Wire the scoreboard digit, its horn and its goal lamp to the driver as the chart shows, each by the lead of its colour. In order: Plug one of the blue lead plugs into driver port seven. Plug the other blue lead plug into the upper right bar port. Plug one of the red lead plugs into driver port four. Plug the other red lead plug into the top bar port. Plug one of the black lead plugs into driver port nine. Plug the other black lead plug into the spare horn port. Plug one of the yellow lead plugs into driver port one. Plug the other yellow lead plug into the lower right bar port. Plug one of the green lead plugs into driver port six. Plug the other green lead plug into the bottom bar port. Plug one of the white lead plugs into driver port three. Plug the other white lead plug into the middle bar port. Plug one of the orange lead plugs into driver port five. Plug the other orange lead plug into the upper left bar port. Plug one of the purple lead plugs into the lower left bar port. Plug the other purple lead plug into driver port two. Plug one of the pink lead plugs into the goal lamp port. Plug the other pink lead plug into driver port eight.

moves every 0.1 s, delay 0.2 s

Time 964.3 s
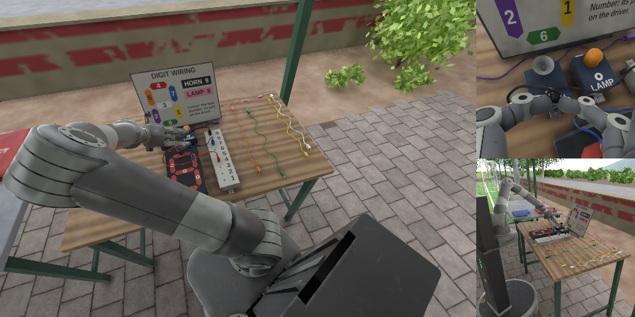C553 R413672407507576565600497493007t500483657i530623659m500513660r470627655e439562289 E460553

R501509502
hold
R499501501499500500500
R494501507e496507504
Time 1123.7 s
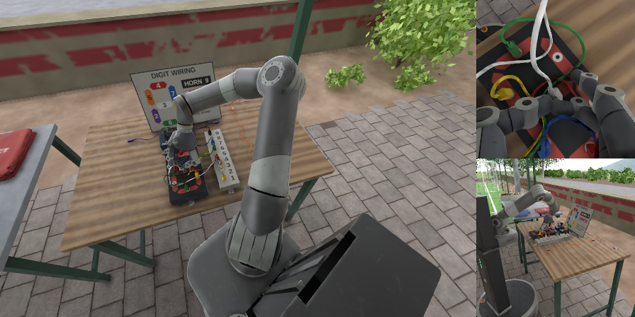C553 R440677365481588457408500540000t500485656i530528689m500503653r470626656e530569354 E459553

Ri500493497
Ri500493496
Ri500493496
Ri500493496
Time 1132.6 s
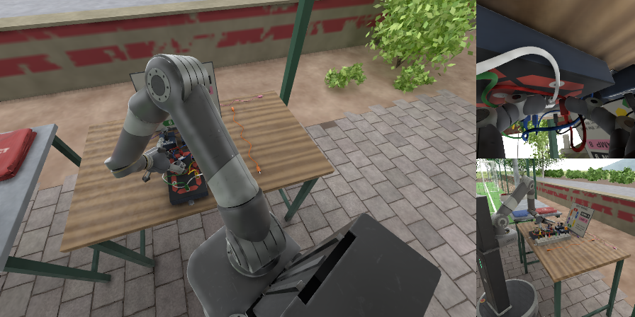C553 R431681378535573559425484564024t500475658i530624657m500523661r470625657e472557334 E459553

R501500500
R502498500499502500500
R503497500498505499500t500500501e501502504
R503496500498506498500m500500499
R503497502498507498500
R504499503498507499500t500500499
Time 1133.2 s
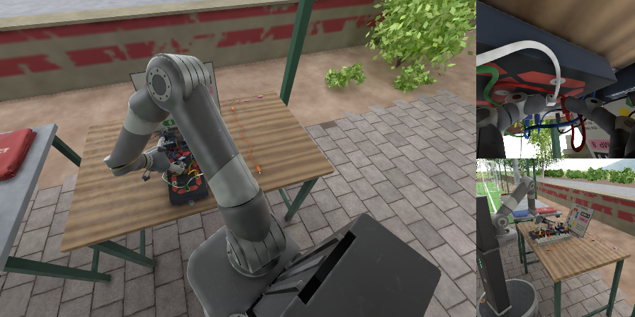C553 R432680378539573556428486568024t500475658i530624657m500523661r470625657e472558335 E459553

R505501503
R504502503499501500500
R502503502
R501504502
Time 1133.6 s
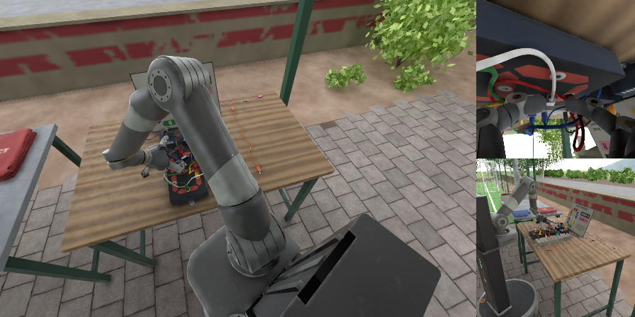C553 R434680379544574551433489574024t500475658i530624657m500523660r470625657e473559336 E459553

R501503501
R501502500
hold
Rm500500501
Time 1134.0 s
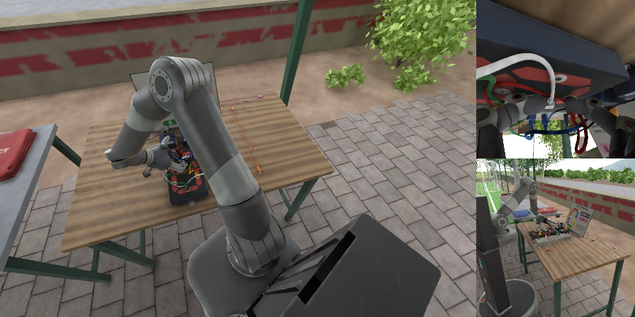C553 R434682379544574550434489574024t500475658i530624657m500523660r470625657e472559337 E459553

hold
Rt500499501
Rt500503501m500496500
R501499499t500504501m500495500
R502498498m500494500
R502498498t500504500m500495500
Rt500504500m500494500
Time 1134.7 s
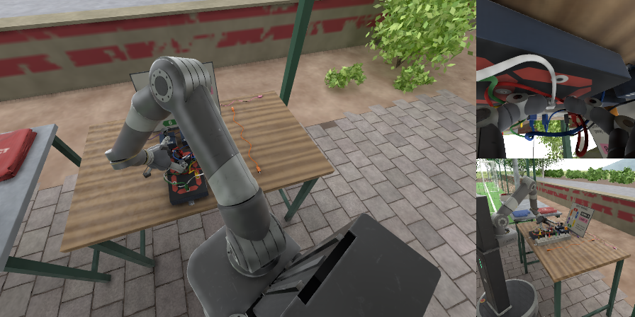C553 R434681379544574550433489574018t500478658i530624657m500519660r470625657e473559337 E459553

Rm500494500
Rt500504500m500494500
Rt500504499m500494499
Rt500504499m500494499
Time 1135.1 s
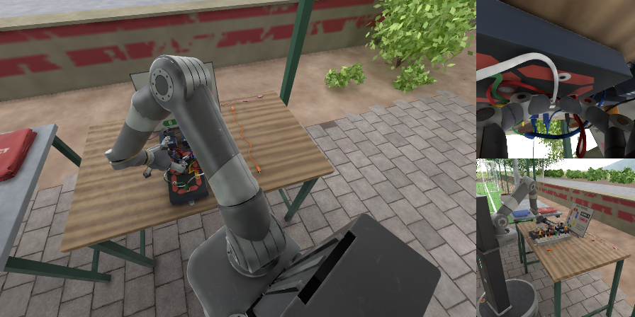C553 R435681379544574550433489574008t500481658i530624657m500513661r470625657e473559336 E459553

Rt500505500m500494500
Rm500495500
Rt500505500m500494500
Rt500504498i500499500m500494497r500499501
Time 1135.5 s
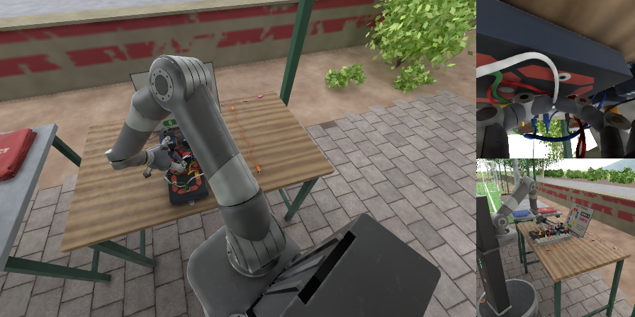C553 R435681379544574550433489574000t500485659i530624657m500508661r470625657e473559336 E459553

Rt500508494i500496503m500488492r500494505
Rt500512492i500493506m500482488r500493506
Rt500513492i500492506m500481487r500492506
Ri500492506r500492506
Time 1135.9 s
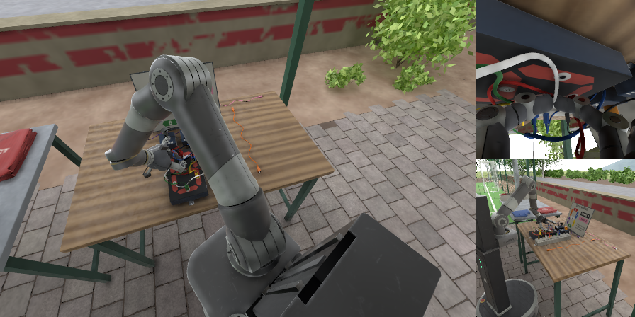C553 R435681379544574550433489574000t500485659i530622659m500507661r470622659e473559336 E459553

Ri500508493r500508493
Ri500508493r500508493
Ri500508494r500509493
Ri500504497r500504497
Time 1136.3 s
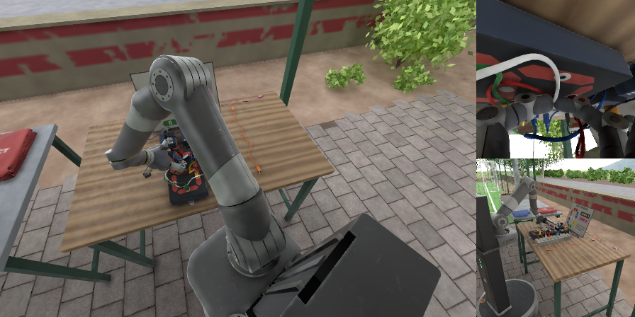C553 R435681379544574550433489574000t500486659i530620661m500507661r470619661e473559337 E459553

Rr500503498
Ri500501499
Ri500502498r500502498
hold
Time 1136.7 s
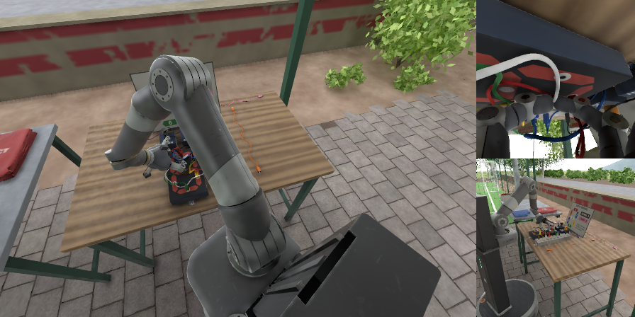C553 R435681379544574550433489574000t500486659i530625656m500507661r470625656e473559337 E459553

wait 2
R496498495
R491496489
R485493484
R480491482e489502493
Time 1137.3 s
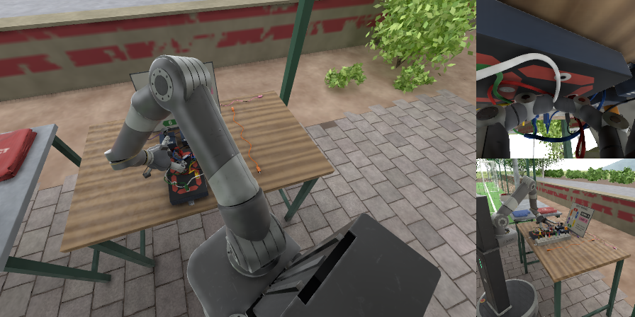C553 R434681377544574550434489574000t500486659i530626656m500507661r470627655e472558335 E459553

R477491481500499499500e488502493
R476492480500497499500e488501491
R475492480500488500500e492496488
R476494482500479500500e498491487
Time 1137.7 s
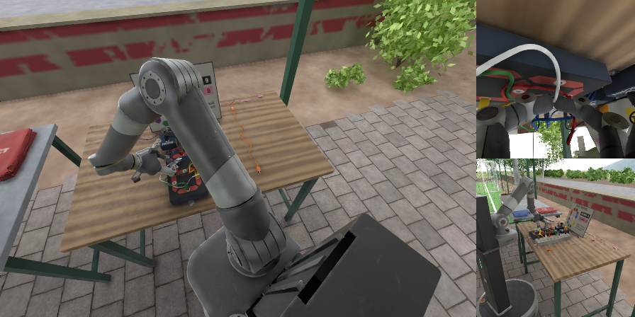C553 R424677369543574551432489573000t500486659i530626656m500507661r470627655e467559332 E459553

R479496484500475500500e503489489
R480500486500473501500e507488491
R482502488500472501500e509489493
R484503488500471500500e511490495
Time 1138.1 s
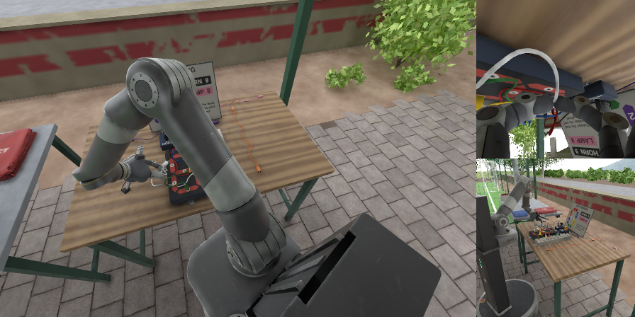C553 R414675362525574562413490548000t500486659i530626655m500507661r470627655e467554327 E459553

R484505488500471500500e511491497
R485508489500472501500e511493500
R485511489500472501500e509496503
R485514489499473500500e507500506
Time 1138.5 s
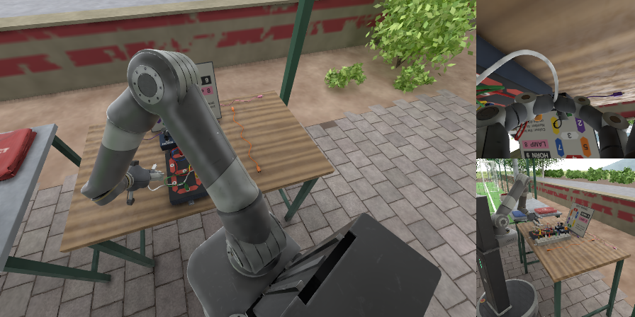C553 R405677356496574567401490505000t500486659i530626655m500507661r470627655e471550325 E459553

R487518489499478500500e502506509
R489520491500484501500
R492519494500490501500
R496517496
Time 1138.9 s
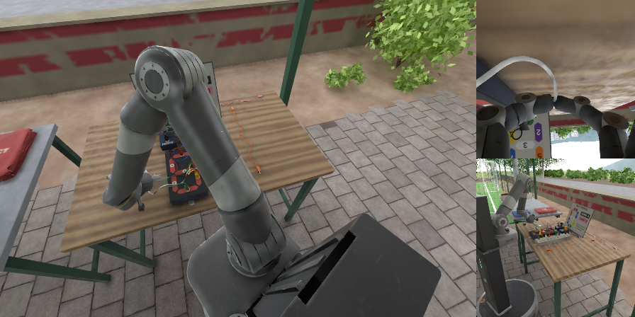C553 R398683351472574561406490469000t500486659i530626655m500507661r470627655e472553329 E459553

R498513498
R498509498
hold
R500501500
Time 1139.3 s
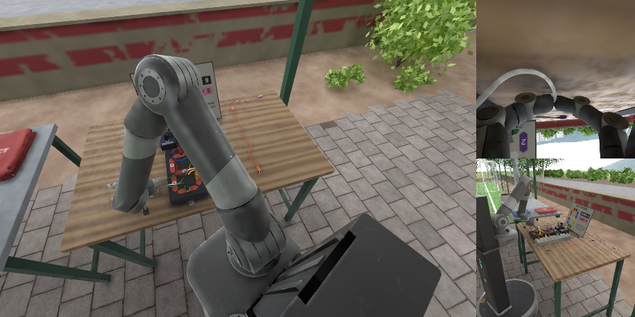C553 R396690349468574559408489463000t500486659i530626655m500507661r470627655e468557331 E459553

hold
hold
Rt500496499i500499501m500510499r500498502
Rt500487499m500519498
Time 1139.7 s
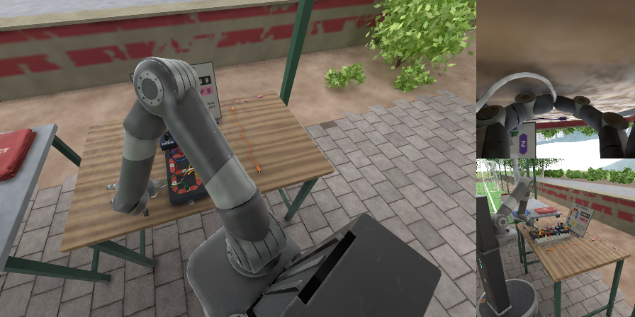C553 R396691349468574559408489463000t500486659i530626655m500507661r470627655e468557331 E459553

Rt500485499i500499501m500521498r500498502
Rt500489499m500514499
Rt500497500m500502501
Rt500501500m500497501
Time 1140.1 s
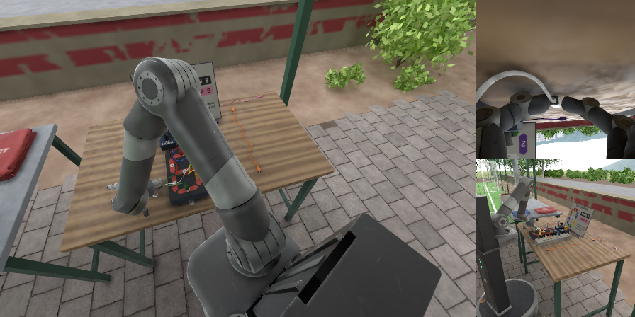C553 R396691349468574559408489463026t500475658i530625656m500524659r470625656e468557331 E459553

hold
hold
hold
hold
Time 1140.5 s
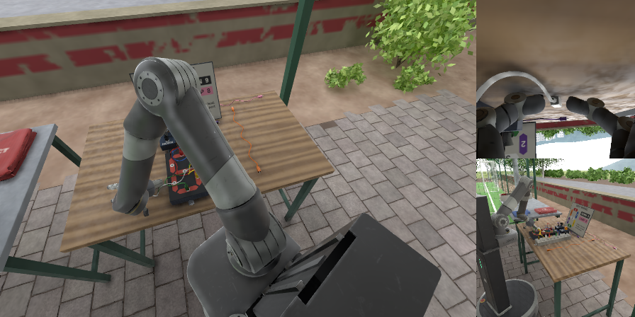C553 R396691349468574559408489463025t500475658i530625656m500523660r470625657e468557331 E459553

R500498500
R500493501501500501500
R500490502502500501500
R500489502503500501500
R500490503503500501500
